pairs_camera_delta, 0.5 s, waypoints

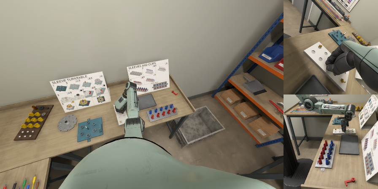R -172 148 960, 0 62 79, -82 44 -35, 0, tips 19 47 149, 31 62 151, 8 63 150, -13 48 76. Base. Head -17 52. Camera 884, 0 -62 -79

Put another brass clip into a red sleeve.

position x=+24 y=-53 z=-36 rotation rx=+0.7 ry=+4.8 rz=+11.1 thumb thumb_x=+0 thumb_y=+4 thumb_z=-1 index index_x=-1 index_y=-3 index_z=-1 middle middle_x=+0 middle_y=-1 middle_z=-1 ring ring_x=+0 ring_y=+1 ring_z=-3 | base forward=+0 left=+0 turn_left=+0.0
